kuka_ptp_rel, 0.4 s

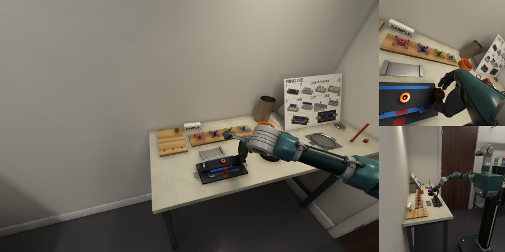R joints 64 78 -71 123 46 -76 79, 489 -320 72, 2 3 -100, 88 -48 0, 36, tips 14 22 124, 24 72 126, 6 73 125, -10 41 58, -22 42 53. Torso joints 617. Base. Head -11 38. Camera 137 -22 551, 77 -15 -62, -19 -98 0

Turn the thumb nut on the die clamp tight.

PTP_REL {A1 -1.48, A2 6.32, A3 0.66, A4 -6.50, A5 23.32, A6 24.76, A7 -49.28}
GRIP(25.5)
SET_thumb({thumb_x -0.2, thumb_y 10.6, thumb_z -0.2})
SET_index({index_x 0.0, index_y -8.7, index_z -0.4})
SET_middle({middle_x 0.0, middle_y -7.6, middle_z 0.2})
SET_ring({ring_x 0.2, ring_y -0.7, ring_z 6.0})
SET_little({little_x 0.1, little_y -1.8, little_z 4.6})
